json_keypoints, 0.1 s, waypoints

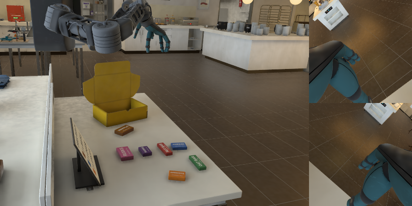R 490 -160 431, 0 0 -100, 95 31 0, 76, tips 15 3 125, 21 91 128, 4 98 125, -12 96 122. L 508 355 440, 0 0 -100, -100 0 0, 96, tips 15 12 123, 21 -106 124, 4 -106 125, -13 -107 122. Base. Camera 199 -1589 636, 19 93 -32, 98 -19 4
{"right": {"points": [489.6, -159.4, 551.4, 444.2, -175.0, 431.4, 535.3, -145.0, 431.4], "thumb": [15.1, 3.5, 125.4], "index": [20.8, 90.9, 128.1], "middle": [4.0, 97.8, 125.1], "ring": [-12.4, 96.5, 121.7]}, "left": {"points": [507.5, 354.8, 560.5, 449.5, 354.8, 440.5, 565.5, 354.7, 440.5], "thumb": [15.0, 12.0, 123.1], "index": [21.1, -105.7, 124.2], "middle": [4.0, -106.2, 125.3], "ring": [-12.6, -106.9, 121.5]}, "base": [0.0, 0.0, 0.000]}

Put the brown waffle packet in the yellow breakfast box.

{"right": {"points": [481.7, -161.9, 522.5, 436.5, -184.7, 402.5, 527.4, -139.8, 402.5], "thumb": [15.1, -1.7, 124.7], "index": [20.8, 99.5, 125.2], "middle": [4.0, 95.7, 125.3], "ring": [-12.5, 96.6, 121.8]}, "left": {"points": [507.4, 354.5, 559.5, 449.4, 354.6, 439.5, 565.4, 354.5, 439.5]}, "base": [-0.5, -0.1, 0.000]}
